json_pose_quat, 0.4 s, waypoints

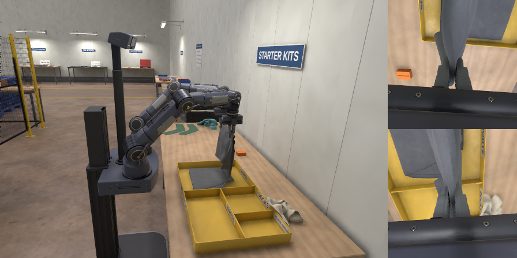R 593 -102 1147, 2 0 -100, 100 -1 2, 8. L 594 86 1146, 2 0 -100, -100 1 -2, 8. Base. Camera 165 -1358 1594, 16 94 -30, 99 -16 2
{"right": {"position": [0.593, -0.102, 1.147], "rotation": [0.008, 0.710, 0.704, 0.007], "gripper": 0.008}, "left": {"position": [0.594, 0.086, 1.146], "rotation": [0.008, -0.705, 0.709, -0.007], "gripper": 0.008}, "base": [0.000, 0.000, 0.000]}

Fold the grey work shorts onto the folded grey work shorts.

{"right": {"position": [0.628, -0.103, 1.129], "rotation": [0.037, 0.709, 0.703, 0.033], "gripper": 0.005}, "left": {"position": [0.628, 0.086, 1.129], "rotation": [0.036, -0.704, 0.709, -0.035], "gripper": 0.006}}
